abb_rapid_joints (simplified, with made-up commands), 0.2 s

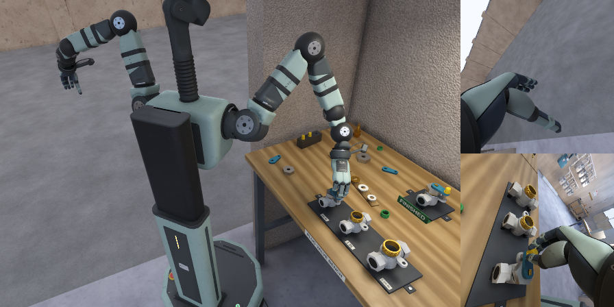R joints 148 22 -55 130 25 -24 94, 103 -517 98, -5 3 -100, -94 -33 3, 5, tips 13 30 105, 20 48 105, 5 49 105, -8 36 47. L joints 167 10 -115 111 -43 -23 -7, 75 631 318, 0 2 -100, -31 -95 -2, 81, tips 13 10 103, 18 -89 104, 3 -89 105, -11 -90 102. Torso joints 719. Base. Camera -697 -569 810, 71 41 -58, 46 -89 -7
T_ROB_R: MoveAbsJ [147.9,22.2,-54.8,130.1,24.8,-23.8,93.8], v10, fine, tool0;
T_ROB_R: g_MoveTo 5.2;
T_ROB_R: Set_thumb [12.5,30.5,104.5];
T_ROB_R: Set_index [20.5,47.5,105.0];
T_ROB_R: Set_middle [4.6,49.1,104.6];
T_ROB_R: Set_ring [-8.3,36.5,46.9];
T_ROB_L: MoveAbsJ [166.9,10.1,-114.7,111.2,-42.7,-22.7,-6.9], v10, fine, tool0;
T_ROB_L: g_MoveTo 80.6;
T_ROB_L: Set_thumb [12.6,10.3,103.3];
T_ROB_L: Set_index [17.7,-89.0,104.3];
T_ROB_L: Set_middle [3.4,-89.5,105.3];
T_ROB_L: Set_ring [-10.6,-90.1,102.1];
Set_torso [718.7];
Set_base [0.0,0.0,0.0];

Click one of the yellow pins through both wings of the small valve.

T_ROB_R: MoveAbsJ [148.0,22.5,-55.0,130.0,24.5,-23.8,93.5], v10, fine, tool0;
T_ROB_R: g_MoveTo 0.0;
T_ROB_R: Set_thumb [12.8,45.2,99.6];
T_ROB_R: Set_index [19.1,42.2,103.1];
T_ROB_R: Set_middle [4.3,41.7,102.2];
T_ROB_L: MoveAbsJ [166.9,9.9,-114.8,111.2,-42.7,-22.8,-6.9], v10, fine, tool0;
Set_base [-0.1,0.1,0.0];
